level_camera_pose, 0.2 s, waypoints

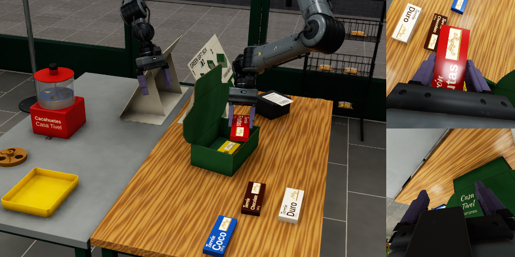R -116 726 1673, 25 92 -32, 78 1 63, 94. L 174 760 1460, -9 78 -62, -99 0 14, 57. Base. Camera 948, 1 47 88, 100 -2 0
R471681668525592468578501563094 L544690615491578438401500514057 B500500500

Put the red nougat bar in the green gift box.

R471682668 L537701636475578443409500540047
